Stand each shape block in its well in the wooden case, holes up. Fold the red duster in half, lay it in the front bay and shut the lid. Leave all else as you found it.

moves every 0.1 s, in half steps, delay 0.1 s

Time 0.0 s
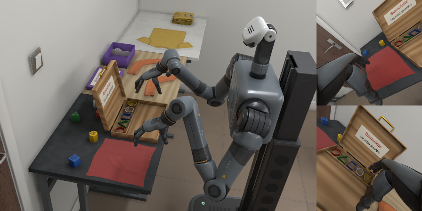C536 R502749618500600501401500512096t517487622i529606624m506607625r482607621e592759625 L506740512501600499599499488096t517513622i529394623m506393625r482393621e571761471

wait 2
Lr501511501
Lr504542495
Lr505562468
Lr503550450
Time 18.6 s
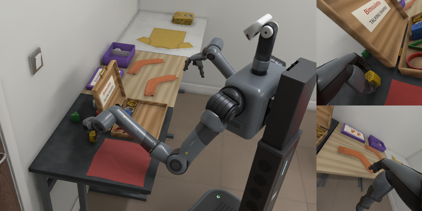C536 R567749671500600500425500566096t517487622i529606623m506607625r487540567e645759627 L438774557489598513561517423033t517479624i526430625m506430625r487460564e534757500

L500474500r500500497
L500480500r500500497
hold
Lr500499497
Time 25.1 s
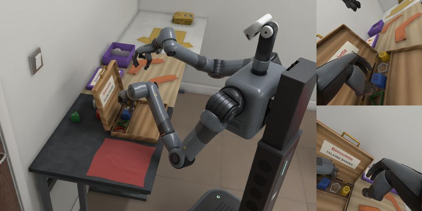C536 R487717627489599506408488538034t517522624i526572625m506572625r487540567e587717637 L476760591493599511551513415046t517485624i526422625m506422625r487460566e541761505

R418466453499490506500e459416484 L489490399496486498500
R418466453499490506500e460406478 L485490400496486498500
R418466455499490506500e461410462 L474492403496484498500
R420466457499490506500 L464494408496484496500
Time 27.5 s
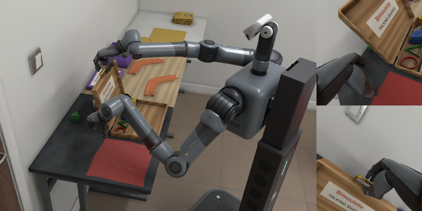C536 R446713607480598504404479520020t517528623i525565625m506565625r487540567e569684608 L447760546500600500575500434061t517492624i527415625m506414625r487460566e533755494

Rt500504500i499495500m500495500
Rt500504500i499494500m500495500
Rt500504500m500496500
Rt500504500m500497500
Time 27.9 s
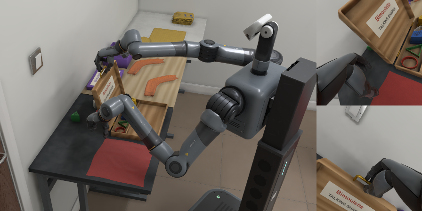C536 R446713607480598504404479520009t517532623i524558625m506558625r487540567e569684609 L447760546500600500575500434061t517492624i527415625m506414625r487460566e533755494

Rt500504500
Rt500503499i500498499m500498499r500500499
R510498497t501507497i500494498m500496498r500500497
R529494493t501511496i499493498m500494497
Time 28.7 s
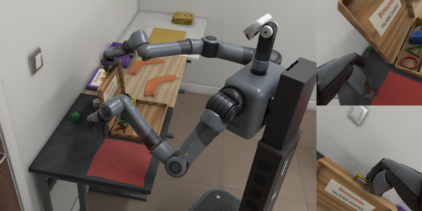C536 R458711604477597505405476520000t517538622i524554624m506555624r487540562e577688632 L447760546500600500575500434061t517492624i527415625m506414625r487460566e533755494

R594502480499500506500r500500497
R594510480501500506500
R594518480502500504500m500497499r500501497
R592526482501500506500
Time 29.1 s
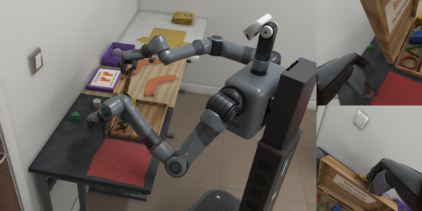C536 R478713600472596506406471520000t517539622i524553624m506553623r487540559e588696646 L447760546500600500575500434061t517492624i527415625m506414625r487460566e533755494

R590532482501500506500t501506498 L500500502500502500500
R586540482501500506500t501505499i500496499m500498499r500501499e547532534 L490502519496508504500
R582546483501500508500t501504499i500497499e548534530 L479502538493516507500
R578554485501500508500r500501499e546540524 L469502555489524511500
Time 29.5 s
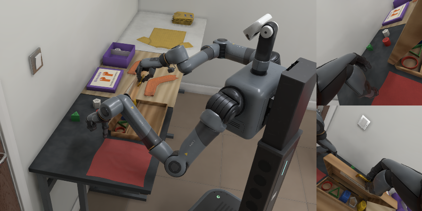C536 R497721596466594507408465519000t517539622i524553624m506553624r487542557e599704654 L445760548498600498572500431061t517492624i527415625m506414625r487460566e530754496

R574560484503500508500t501503499m500499500r500501500e545546518 L462504565489530515500
R566564486503500508500t500502500i500498500r500500501e541544512 L460504569488532517500
R557564487501500508500t500501500m500500501r500499502 L460506569488532517500
R545554490501498508500i500499500r500499503 L462508569490532517500
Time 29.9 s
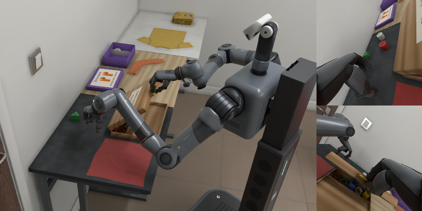C536 R511733593460591509411459519000t517538623i524553624m506553624r486543557e606711656 L438761560488599491557500418061t517492624i527415625m506414625r487460566e523749500

R531542493501498506500t500501500r500499503 L462508567492532517500
R516522495t500499500r500499503 L460506567492532519500
Rm500500499r500499503 L460506567494532520500
Ri500499499r500500503 L460506569496532520500
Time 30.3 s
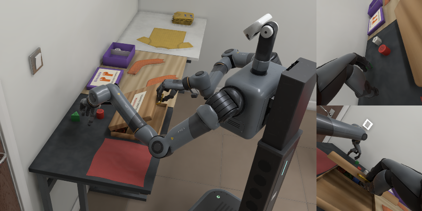C536 R518742591455589509413454518001t517536623i524554625m506554625r487541561e613718657 L427763577471595489533499406061t517492624i527415625m506414625r487460566e514741511

L462506569496534520500
Rr500500502 L464508561498532520500
L468512549500530518500
Rt500502500i500499500 L477512530501524516500
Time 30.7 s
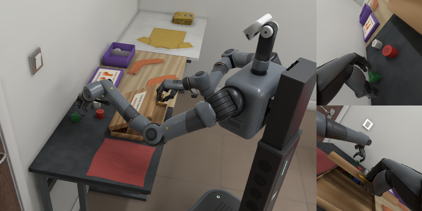C536 R518742591456589509413455518002t517536623i524554624m506554624r487541564e612718657 L418765591456590495510499400061t517492624i527415625m506414625r487460566e509734520

L487510515501516512500
Rm500499500r500500499 L493506505501508506500
hold
R500500500
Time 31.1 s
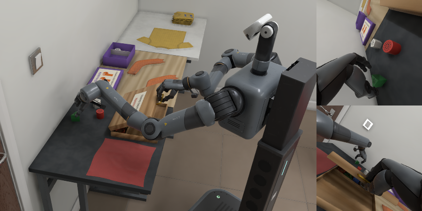C536 R518742591456589509413455518002t516536624i524554625m506554624r487541564e612718657 L415767594450587500499500400061t517492624i527415625m506414625r487460566e509733521

Rt500501500r500500501 L502500500
hold
hold
L494516501
Rr500500501 L488530505t500497500i500503500m500503500
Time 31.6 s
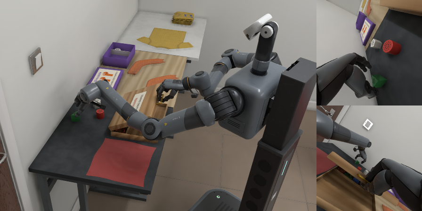C536 R518742591456589509413455518002t516535624i524553625m506554624r487541564e612718657 L415767594450587501499500400061t517492624i527415625m506414625r487460566e509733521

L484534505i500501500m500502500
L484528503t500491500i500504500m500504499r500500498
Rt500501499 L490518499t500499500i500501500m500501500r500500501
Lt500494500i500504500m500504500r500500499
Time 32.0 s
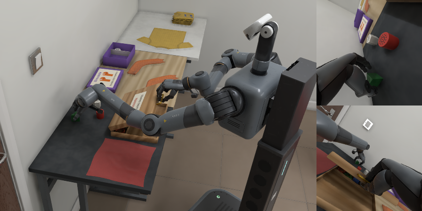C536 R518742591456589509413455518002t516535624i524553625m506554624r487541565e612718657 L411774595450587501499500400052t517486624i527418625m506418624r487460566e508731526

Lt500503500i500499500m500499500r500500501
Lt500499500i500502500m500502500
Lt500496500i500505500m500505500
Lt500496500m500505500
Lt500496500i500505500m500505500
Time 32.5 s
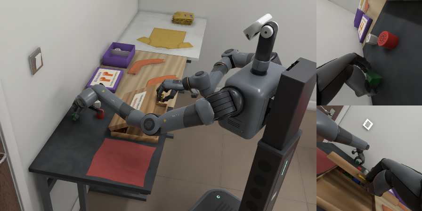C536 R518742591456589509413455518002t516535623i524553625m506554624r487541565e612718657 L411774595450587501499500400048t517485624i527421625m506420625r487460566e508731526

Lt500496500i499505500m500505500
Lt500496500i500505500m500505500
Lt500496500i499505500m500505500
Lt500495500i499505500m500505500
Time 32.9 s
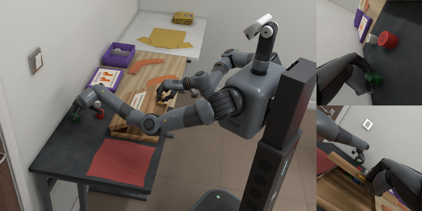C536 R518742591456589509413455518002t516535623i524553625m506554624r487541565e612718657 L411774595450587501499500400035t517480624i526428625m506428625r487460566e508731525

Lt500495500i499506500m500505500
Lt500495500i499506500m500505500
Lt500499500i500501500m500505500
Lm500506499
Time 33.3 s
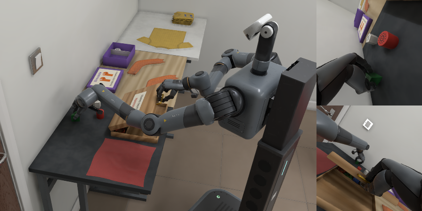C536 R518742591456589509413455518002t516535623i524553625m506554624r487541565e612718657 L411774595450587501499500400027t517476624i525433625m506433625r487460566e508731525

Lm500506499
Lt500499499m500506499
Lm500506500
Lm500506500
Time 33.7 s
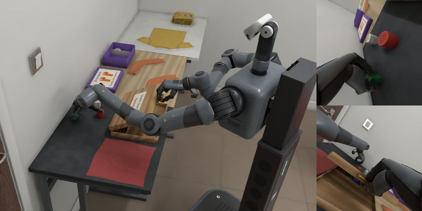C536 R518742591456589509413455518002t516535623i524553625m506554624r487541565e612718657 L411774595450587501499500400027t517478624i525433625m506437625r487460566e508731525

Lm500507499
Lm500508499
Lm500508499
Li500501500m500506499
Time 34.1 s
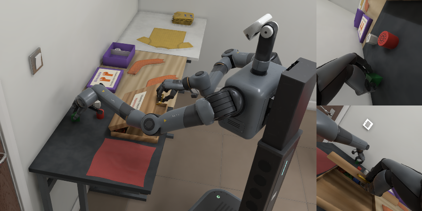C536 R518742591456589509413455518002t516535623i524553625m506554624r487541565e612718657 L411774595450587501499500400025t517479624i525433625m506441626r487460566e508731525

Rt501501500 Lt500491499i500504499m500505497r500500499
Lt501485497i499507498m500506495r500500497
L500498500t501480496i499508498m500508495
L500486500t501484496i499507498r500500497
